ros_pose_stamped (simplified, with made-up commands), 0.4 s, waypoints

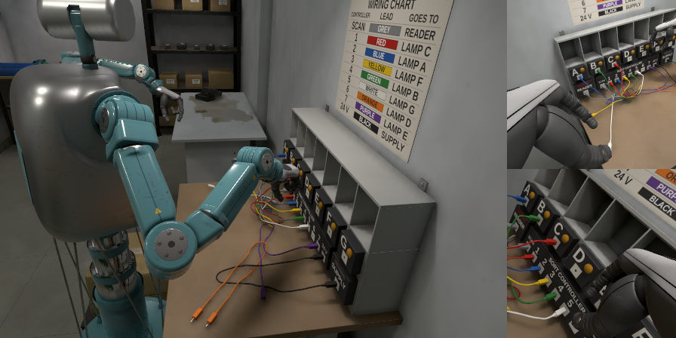R 425 -389 209, 24 10 -97, 97 -3 24, 14, tips 16 26 124, 15 68 125, 7 43 74. L 360 197 289, -23 -46 -86, -83 56 -8, 16, tips 15 -25 124, 16 -68 125, 6 -43 74. Base. Camera -150 -930 692, 57 69 -46, 78 -62 3
right_pose: {position: {x: 0.4245, y: -0.3885, z: 0.2094}, orientation: {x: 0.707, y: 0.695, z: 0.120, w: 0.050}}
right_gripper: {position: 0.0141}
right_thumb: {thumb_x: 0.0156, thumb_y: 0.0264, thumb_z: 0.1242}
right_index: {index_x: 0.0151, index_y: 0.0676, index_z: 0.1253}
right_middle: {middle_x: 0.0066, middle_y: 0.0433, middle_z: 0.0739}
left_pose: {position: {x: 0.3600, y: 0.1966, z: 0.2892}, orientation: {x: 0.443, y: -0.857, z: 0.156, w: 0.213}}
left_gripper: {position: 0.0161}
left_thumb: {thumb_x: 0.0151, thumb_y: -0.0247, thumb_z: 0.1242}
left_index: {index_x: 0.0155, index_y: -0.0683, index_z: 0.1252}
left_middle: {middle_x: 0.0064, middle_y: -0.0432, middle_z: 0.0740}
base: {forward: 0.0000, left: 0.0000, turn_left: 0.000}

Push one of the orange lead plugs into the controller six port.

right_pose: {position: {x: 0.4085, y: -0.4599, z: 0.1697}, orientation: {x: 0.825, y: 0.545, z: -0.012, w: 0.153}}
right_gripper: {position: 0.0137}
right_index: {index_x: 0.0150, index_y: 0.0679, index_z: 0.1251}
right_middle: {middle_x: 0.0065, middle_y: 0.0435, middle_z: 0.0740}
left_pose: {position: {x: 0.3601, y: 0.1967, z: 0.2891}, orientation: {x: 0.443, y: -0.857, z: 0.156, w: 0.213}}
left_gripper: {position: 0.0163}
left_thumb: {thumb_x: 0.0149, thumb_y: -0.0245, thumb_z: 0.1242}
left_index: {index_x: 0.0156, index_y: -0.0672, index_z: 0.1252}
left_middle: {middle_x: 0.0064, middle_y: -0.0433, middle_z: 0.0739}
base: {forward: 0.0000, left: 0.0001, turn_left: 0.001}
